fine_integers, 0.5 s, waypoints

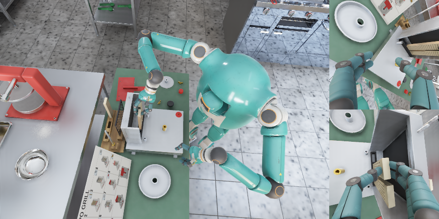R 464 -221 265, 53 10 -84, 67 -65 35, 10, tips 0 -11 144, 12 16 148, -12 15 147. L 429 89 223, 34 -54 -77, -8 -83 55, 50, tips 0 34 146, 12 -33 147, -12 -33 147. Base. Camera 690 204 1174, -33 -35 -88, -78 62 5
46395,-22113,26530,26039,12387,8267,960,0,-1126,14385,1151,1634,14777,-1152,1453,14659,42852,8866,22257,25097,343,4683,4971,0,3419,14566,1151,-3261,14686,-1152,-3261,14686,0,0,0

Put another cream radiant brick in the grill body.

46470,-22208,26568,25919,12413,8256,1438,0,-1434,14395,1152,1984,14800,-1151,1801,14677,42861,8846,22256,25098,343,4682,5006,0,3449,14598,1151,-3312,14708,-1152,-3312,14708,-13,-9,0
